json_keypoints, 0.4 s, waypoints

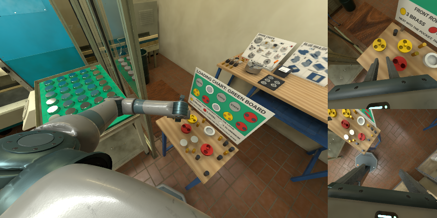R 333 -361 484, 0 0 -100, 0 -100 0, 128. L 579 146 117, 43 15 -89, 33 -94 0, 29. Base. Head 25 50. Camera 125 31 763, 58 27 -77, 42 -91 0
{"right": {"points": [333.0, -361.0, 604.1, 333.1, -286.8, 484.3, 333.1, -434.8, 484.0]}, "left": {"points": [527.8, 128.1, 224.2, 586.9, 123.3, 117.1, 570.9, 169.1, 117.2]}, "base": [0.0, 0.0, 0.000], "head": [0.437, 0.871]}

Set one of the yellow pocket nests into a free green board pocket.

{"right": {"points": [333.0, -361.5, 603.9, 333.1, -287.1, 484.1, 333.0, -435.1, 483.6]}, "left": {"points": [602.9, 33.5, 207.4, 662.8, 18.6, 101.7, 655.0, 66.5, 101.7]}, "base": [-0.2, -0.1, 0.000]}
